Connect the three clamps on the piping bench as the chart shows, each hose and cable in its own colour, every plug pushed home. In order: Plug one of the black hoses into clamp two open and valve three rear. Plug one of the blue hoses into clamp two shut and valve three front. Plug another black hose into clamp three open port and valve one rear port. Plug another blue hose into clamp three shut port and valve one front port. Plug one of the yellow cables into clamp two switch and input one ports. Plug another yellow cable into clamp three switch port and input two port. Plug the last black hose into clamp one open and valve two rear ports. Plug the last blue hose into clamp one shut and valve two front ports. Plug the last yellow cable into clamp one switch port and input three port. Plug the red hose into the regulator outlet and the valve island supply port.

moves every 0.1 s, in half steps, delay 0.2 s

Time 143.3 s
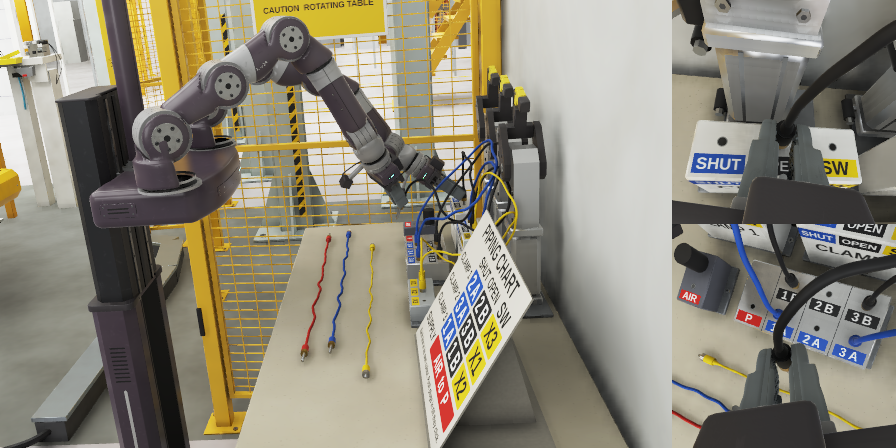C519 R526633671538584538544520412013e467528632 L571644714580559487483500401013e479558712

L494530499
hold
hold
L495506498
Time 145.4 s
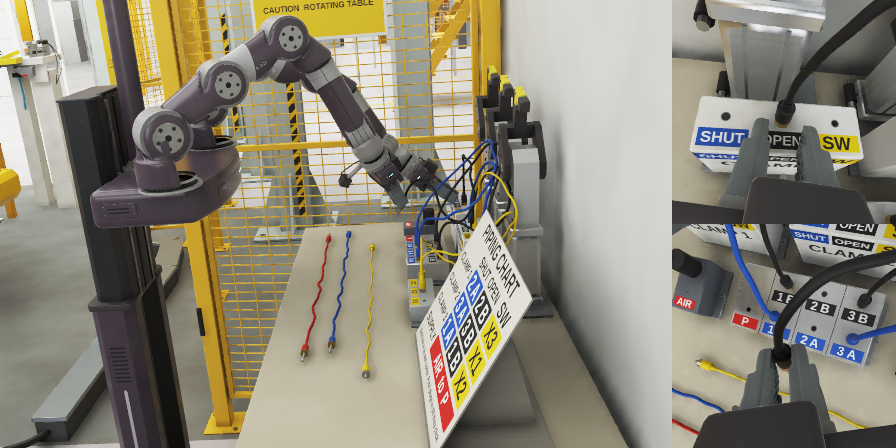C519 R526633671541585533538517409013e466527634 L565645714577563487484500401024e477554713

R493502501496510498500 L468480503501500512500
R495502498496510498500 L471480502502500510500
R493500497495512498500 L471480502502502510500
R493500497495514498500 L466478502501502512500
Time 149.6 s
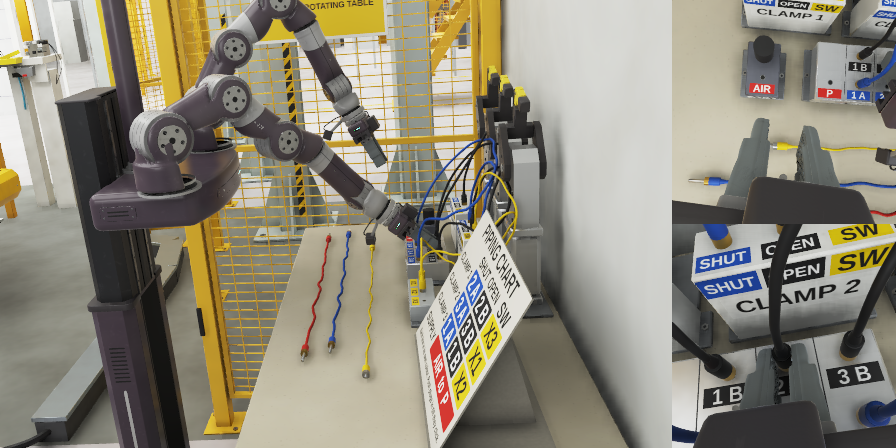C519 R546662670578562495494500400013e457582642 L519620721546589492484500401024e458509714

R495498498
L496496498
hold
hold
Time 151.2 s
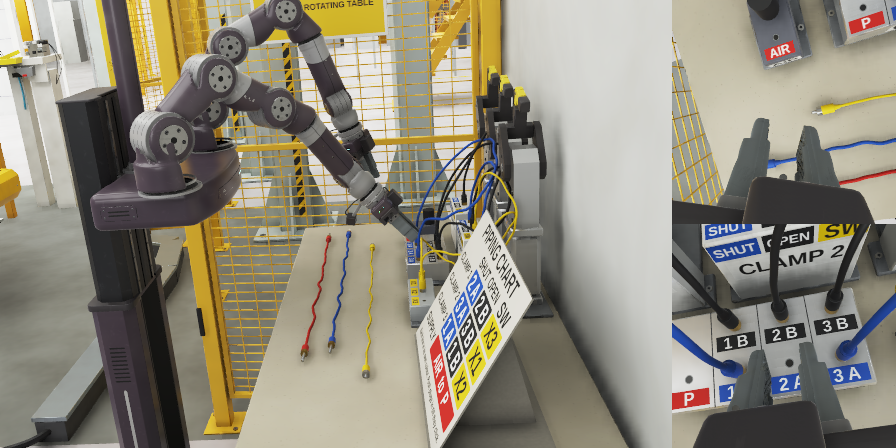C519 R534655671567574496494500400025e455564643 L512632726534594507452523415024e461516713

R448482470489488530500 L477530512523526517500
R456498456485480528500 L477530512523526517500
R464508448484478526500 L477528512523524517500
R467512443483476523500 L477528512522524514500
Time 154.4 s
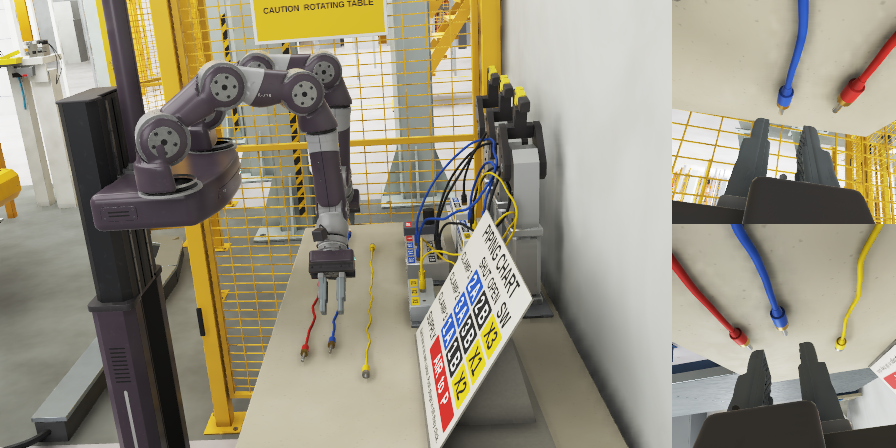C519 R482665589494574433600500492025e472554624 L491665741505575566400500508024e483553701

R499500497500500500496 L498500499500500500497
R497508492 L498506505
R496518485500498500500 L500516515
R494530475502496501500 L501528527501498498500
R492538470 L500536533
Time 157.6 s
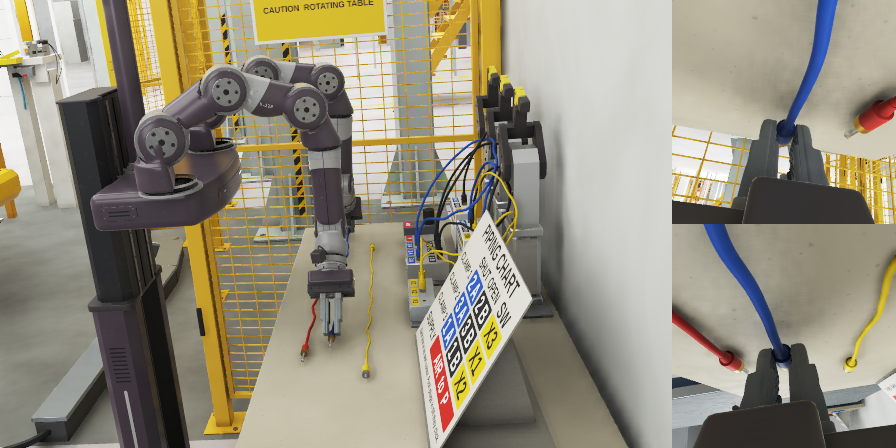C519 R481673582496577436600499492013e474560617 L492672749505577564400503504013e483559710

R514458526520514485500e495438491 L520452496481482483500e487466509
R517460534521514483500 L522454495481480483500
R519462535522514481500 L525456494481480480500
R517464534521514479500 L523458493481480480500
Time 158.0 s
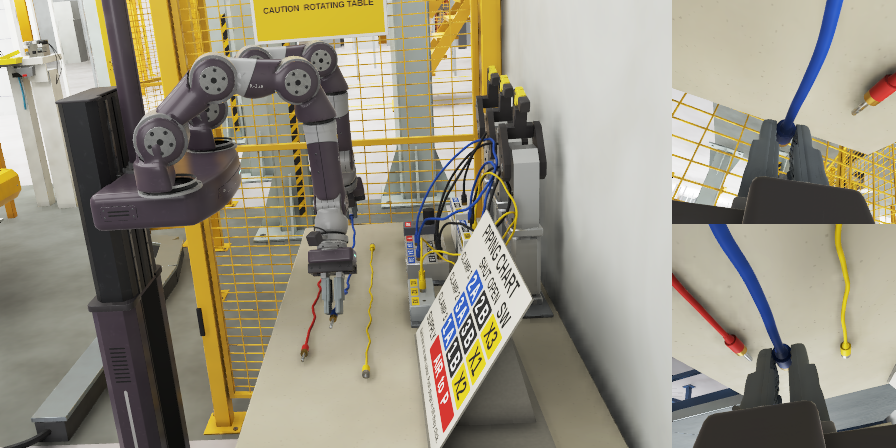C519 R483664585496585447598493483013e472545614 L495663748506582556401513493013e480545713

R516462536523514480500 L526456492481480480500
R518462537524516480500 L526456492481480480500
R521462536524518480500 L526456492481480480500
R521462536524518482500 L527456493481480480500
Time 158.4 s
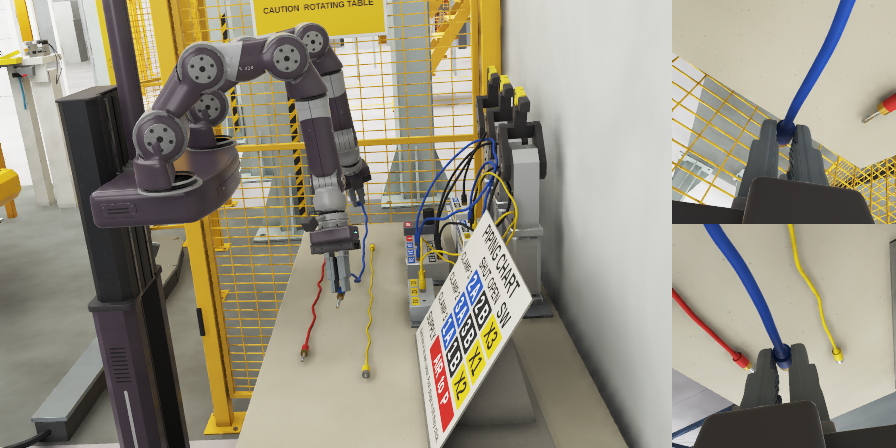C519 R487655593505592461594482470013e467534613 L501653747511589545406525475013e475534716

R521462536525516483500 L527458493481480480500
R523460537527518484500 L526456492481480480500
R521460536527518484500 L525454494480480477500
R523460537526518486500 L526456492480480477500
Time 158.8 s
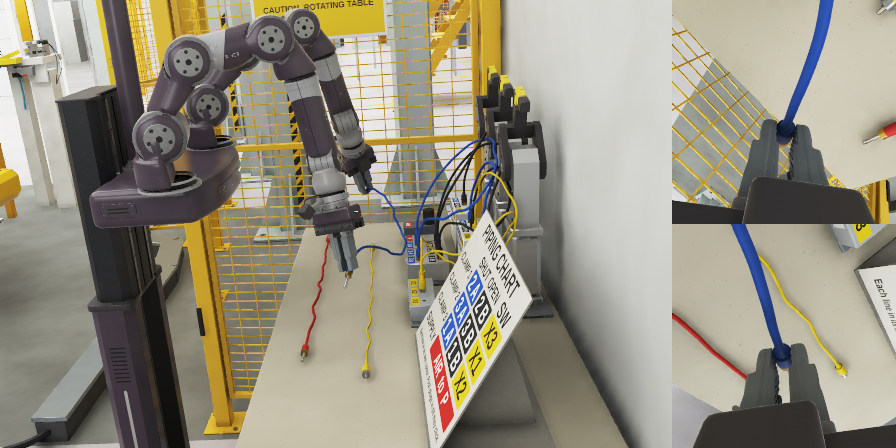C519 R493646603516596478585475453013e461525612 L508643745521592533418534454013e470526718

R521462540528518486500 L525458489479480479500
R522466543527518488500 L528460486477480478500
R524468548529518489500 L527460484475480478500
R523470550530518492500 L525462483477482478500
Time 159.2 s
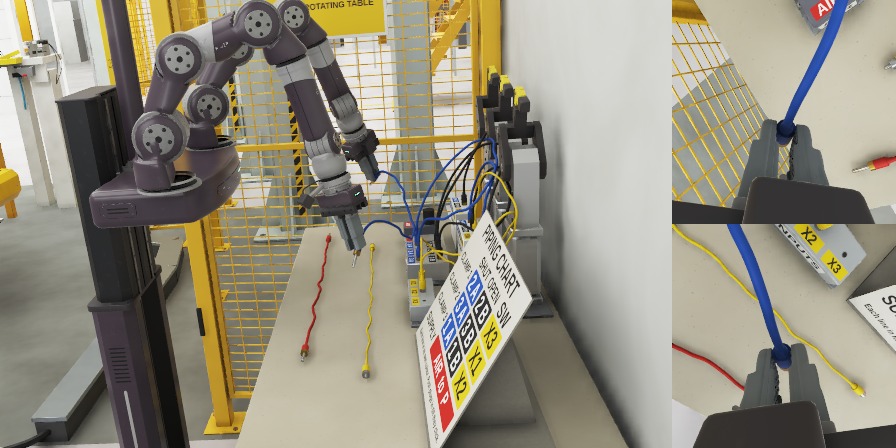C519 R498638610524597493576477439013e456517610 L513634744530592523431538439013e464519719

R522470552529518494500 L526462481476482480500
R522470552531518494500 L529462480474482479500
R525470551531516494500 L528464482472482480500
R525470551532514497500 L526462481472482480500
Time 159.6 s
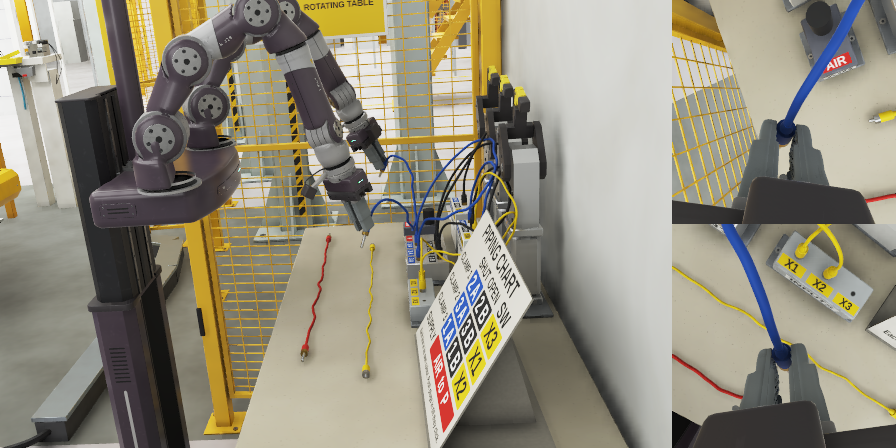C519 R504630622532594512563488423013e457512611 L520625740544589511449535421013e458516719

R523468550534512498500 L525462483472484480500e483500503
R523468550533512500500 L527460484470486480500
R524468548533512500500 L525460483469486481500
R524472548531510499500 L529468485473486481500
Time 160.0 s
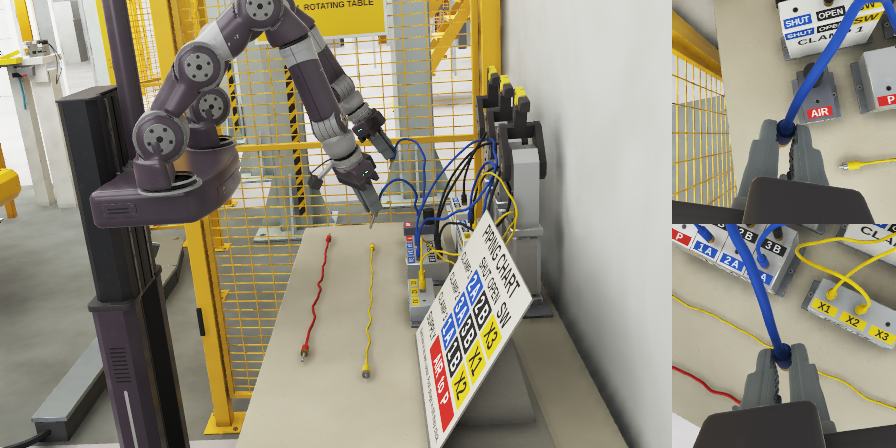C519 R509623634536588530554506416013e458510612 L527617736557582499466523409013e455515719

R523480546527510495500 L536482484477488483500
R520494542520510494500 L547500484482490485500
R517510541513508495500 L557524486489492491500
R512524536508504497500 L566542486494494495500
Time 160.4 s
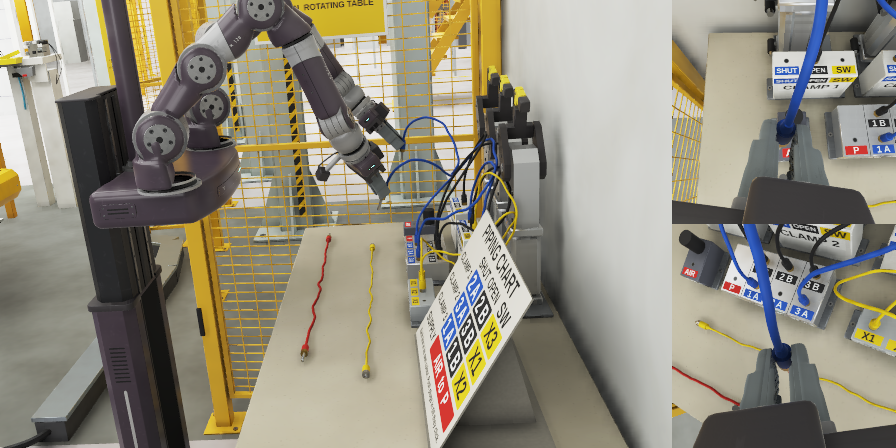C519 R514618644539581544547523415013e459511613 L533611733567574490477509403013e454516720

R511532534 L572556487497496497500
R507538532503502499500 L574564488497498497500
R506538531 L573564485
R506534529501502498500 L568560487502498496500
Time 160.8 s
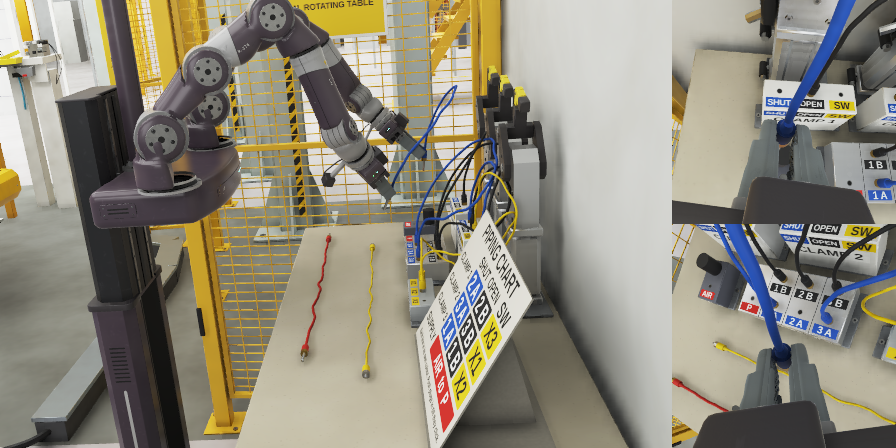C519 R518622654543575549544530415013e463517618 L549620730571569488482501402013e465527721

R504530526 L560552490502498496500
R502522521503500499500 L544540489
R501512512 L527524493501498498500
R498506504 L513512495
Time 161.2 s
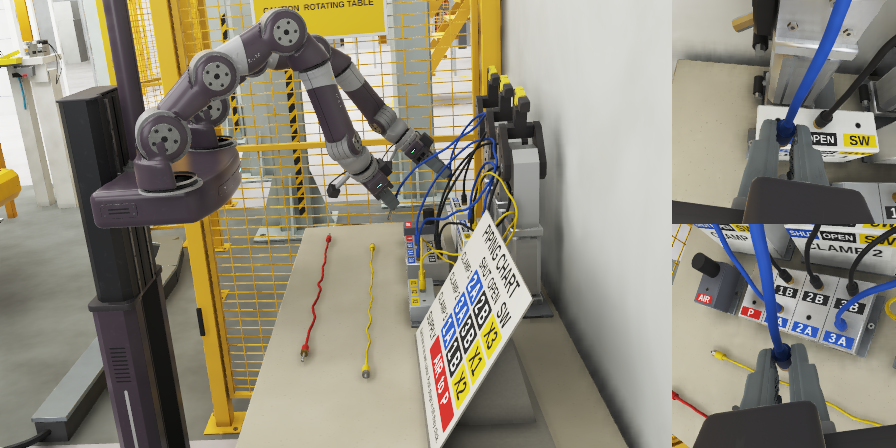C519 R520630661544575549543530415013e467524623 L565634727573568487483500402013e476544720

hold
R496498498
hold
hold
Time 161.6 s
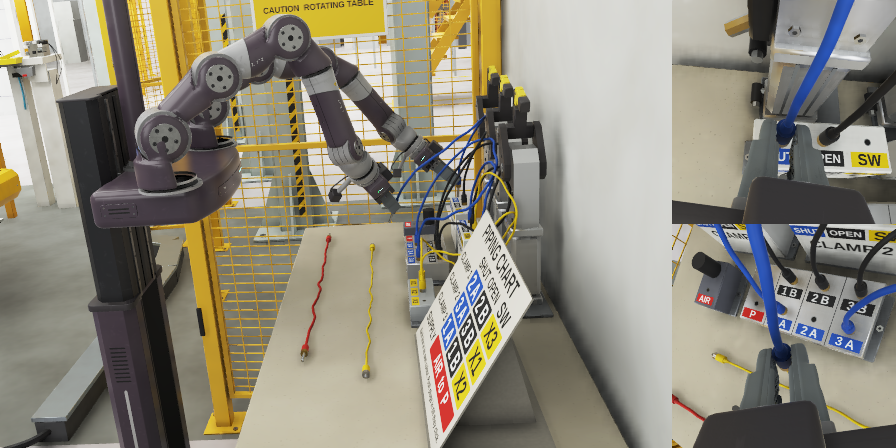C519 R521633663544574550543531415013e468527624 L569637726573567488484500401013e479550719

L499498497
L501498498
L508496497499500493500
L514496498499500488500
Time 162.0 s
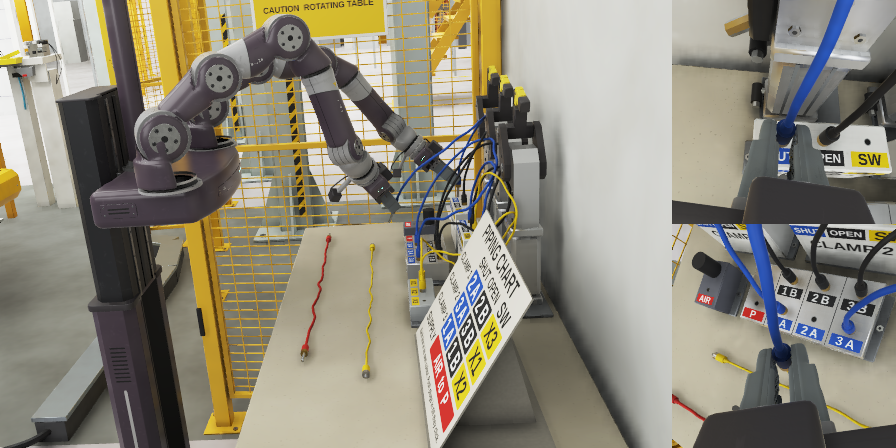C519 R521632663544574550543531415013e468527624 L569637726573567488484500401013e479550719

L509498500499500493500
L501500498499500497500
L499502497
L497504497
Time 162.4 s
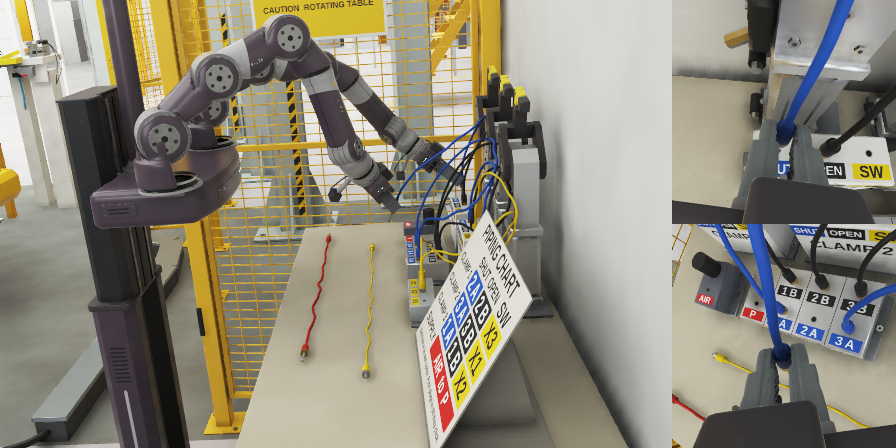C519 R521632663544574550543531415013e468526624 L572637726576564487484500401013e479553720

L496508498
L496512498
L496516498
L496524498
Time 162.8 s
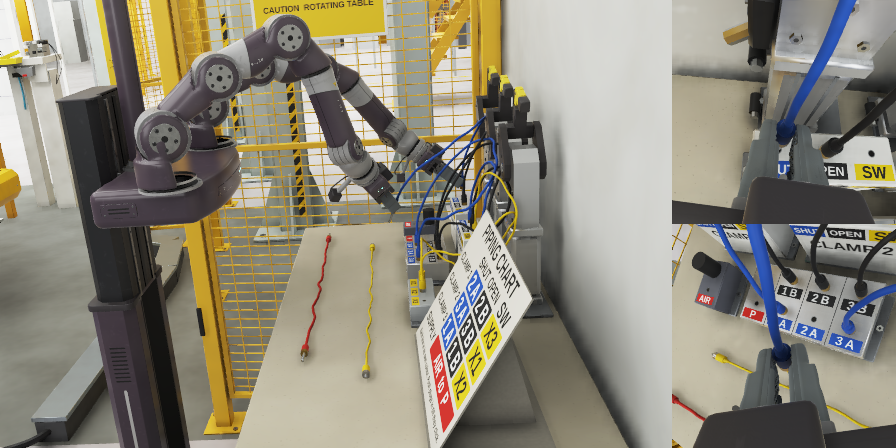C519 R521632663544574550543531415013e468526624 L572639726576563487484500401013e479554720

L499530497
L498524499
L496526498
L495530498
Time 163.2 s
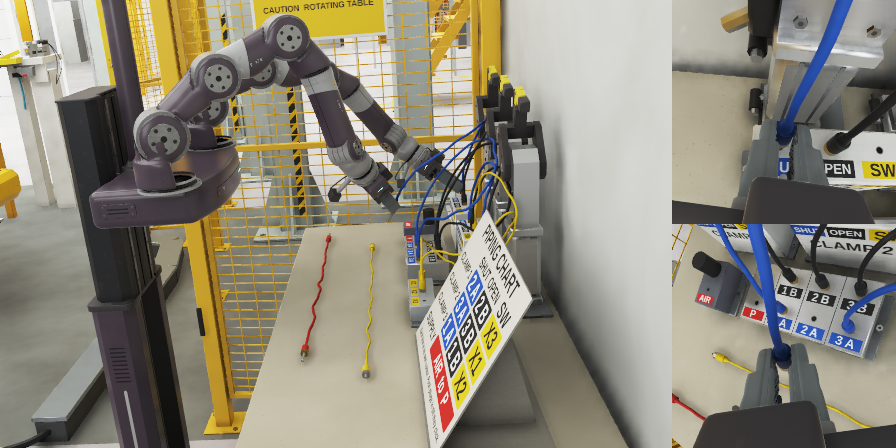C519 R521632663544574550543531415013e468527624 L572643726577563487483500401013e480558720

L495534498
L496534498
L496524498
L496514498
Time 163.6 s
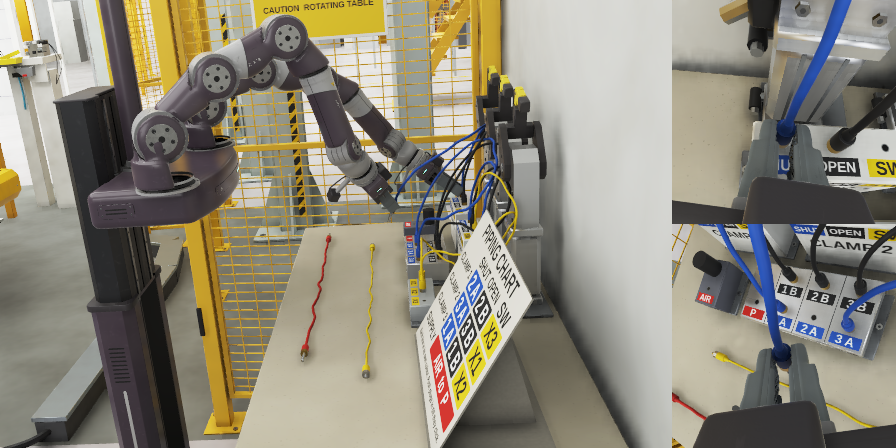C519 R520632663545574550543531415013e468527624 L572646726578561487483500401013e480562720

L496508498
L498502499
hold
hold
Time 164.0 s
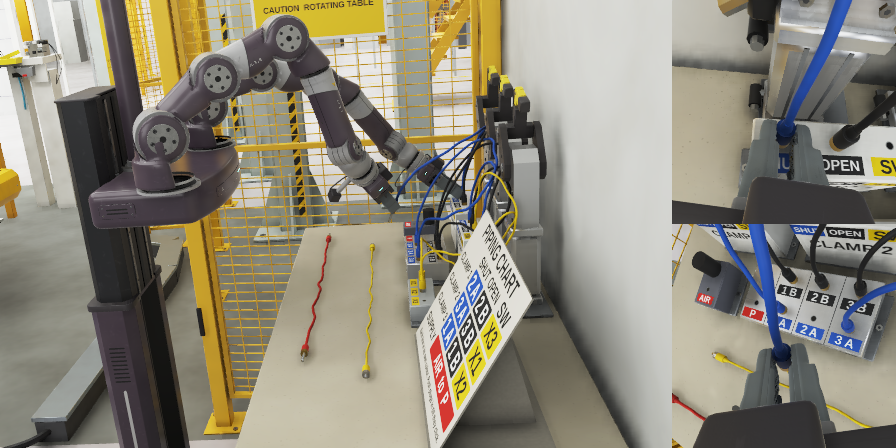C519 R521632663544574550543531415013e468527624 L572647726578562487483500401013e480562720

L498500499
L498500499501500503515
L498502499502500501512
hold
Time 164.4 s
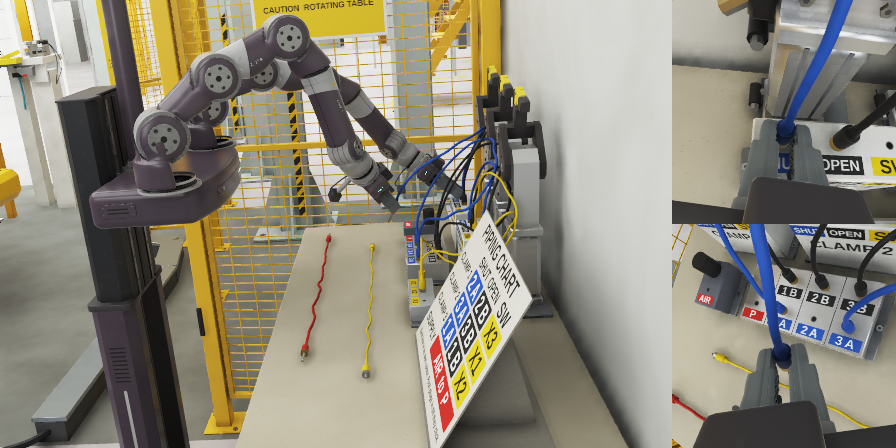C519 R521632663544574550543531415013e468527624 L572647726577563487483500401013e480562720

hold
L495494498
L492494498
R498500499498502499500 L487494499499500502500
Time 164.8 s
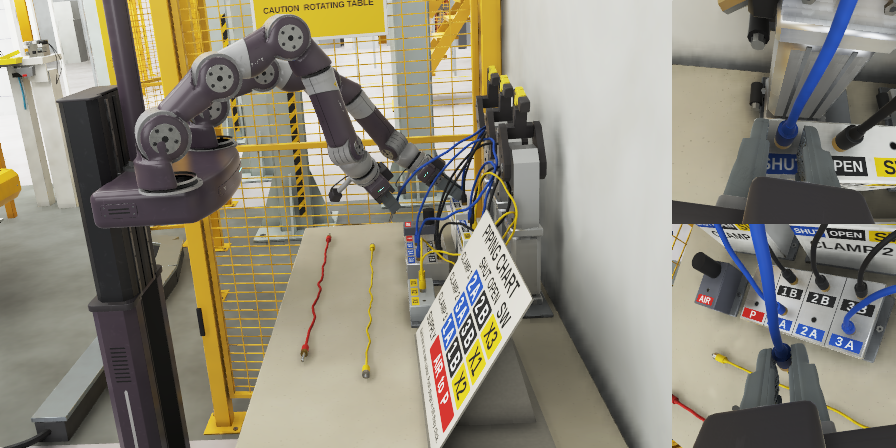C519 R521632663544574550543531415013e468526624 L572647726577563487483500401025e480562720

R498504499496500500500 L480492500
R497510501489500499500 L465484504501500507500
R500518500483500499500 L447470506503500512500
R504526502480500495500 L430456508504500520500
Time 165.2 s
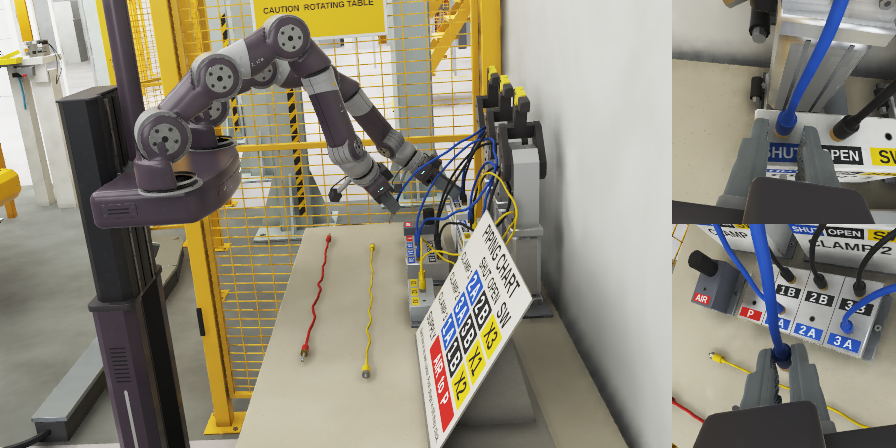C519 R521633663544575549543530415013e468527625 L570647727576564487483500401025e479560720

R510536507481502489500 L419448509504500526500
R520542514484502482500 L412444510504500530500
R529546518489500475500 L409446511504500530500
R534544518493500473500 L411446512504502530500
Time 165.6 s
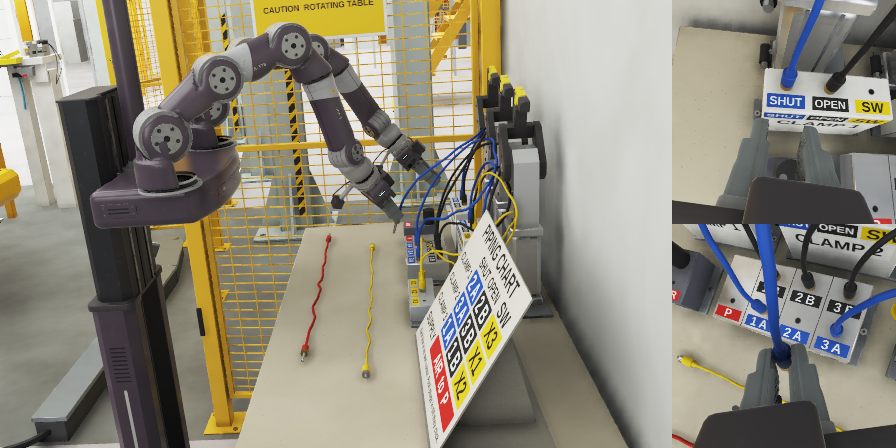C519 R523639664547579538543517411013e468531630 L556638729567573489484500401025e475542721

R533538515496502474500 L409448511504502530500
R524530511499502478500 L408452509504500526500
R514516504499500484500 L409460507502500519500
R506508501500500491500 L423470505501500512500
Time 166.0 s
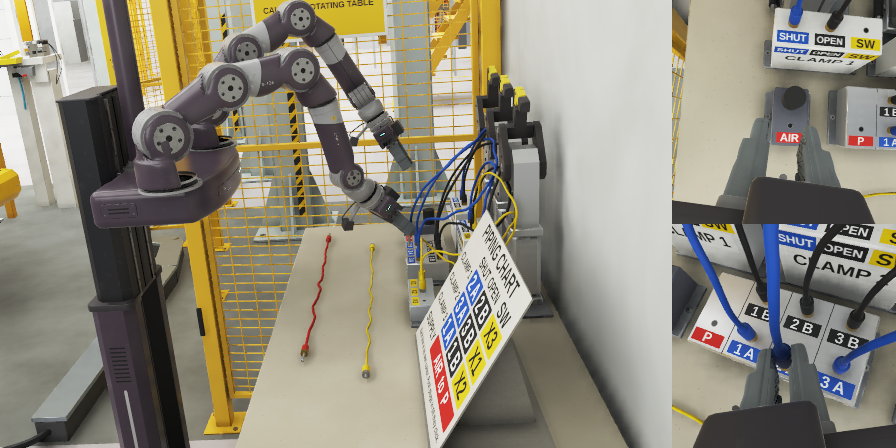C519 R531650669562571533545502411013e470544637 L535625733548587492484500401025e467521722

L446484502
R498498499501500498500 L468494498
L486498498
hold
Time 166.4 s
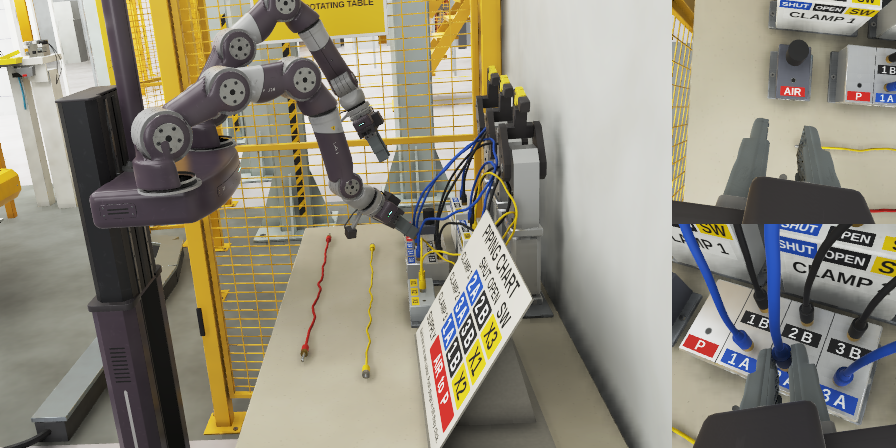C519 R532652670566567533545500411013e471549639 L521619734543590493484500401025e459511721

hold
hold
hold
hold
L497498497
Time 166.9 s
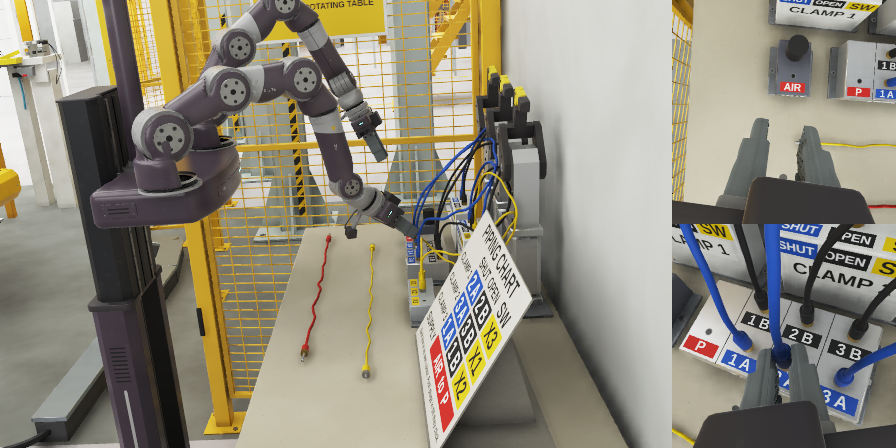C519 R532652670567567533545500411013e471549639 L520619734542590493484499401025e458511721

hold
L496498498
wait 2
R506500501503500493500
R513500501508500488500
R509502500
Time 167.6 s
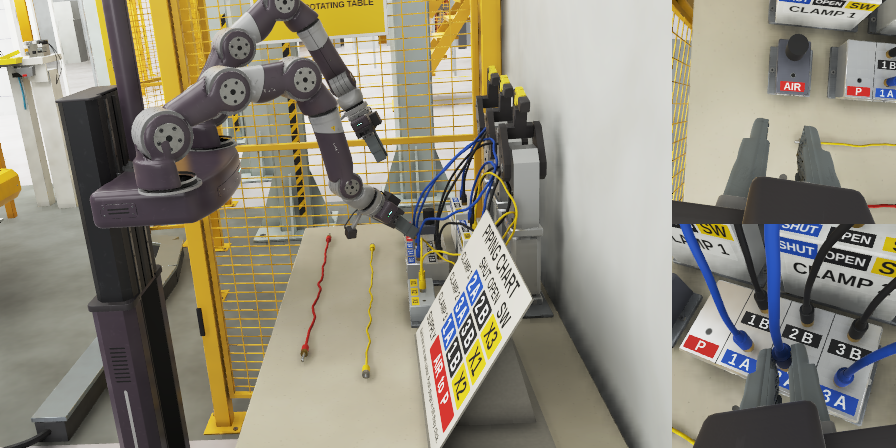C519 R532652670567566533545499411013e471549639 L520619734542590493484499401025e458511721

R501506498
R496510498
R496514498
R498516499501500498500
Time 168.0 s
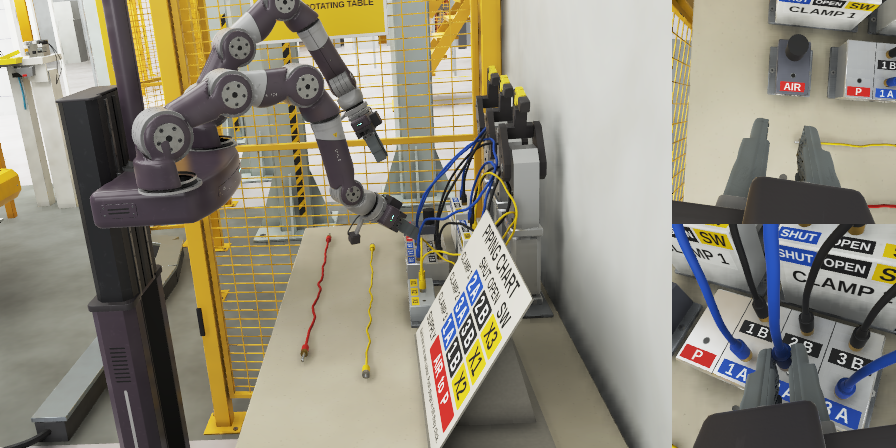C519 R534654670570562535545500411013e472553638 L520619734542590493484499401025e458511721

R497522497
R497522497 L497498497
R497522497
R497522497
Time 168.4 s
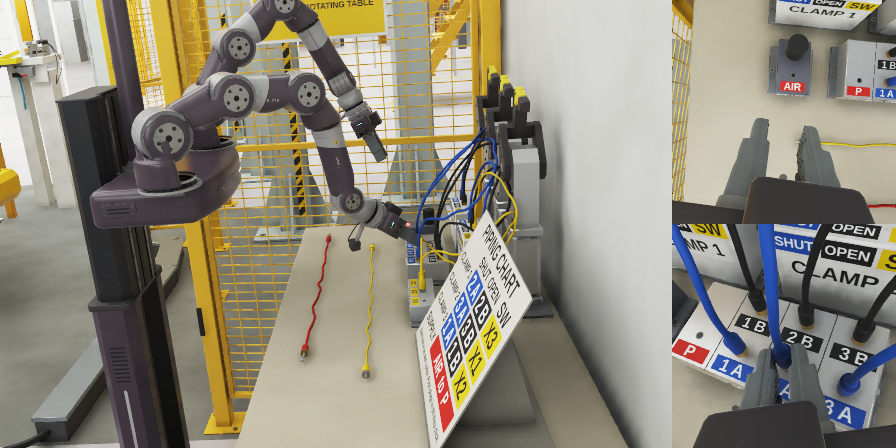C519 R534658670571561535545500411013e472557639 L520619734542590493484499401025e458511721

R495524496
R494528495
R495524496
hold
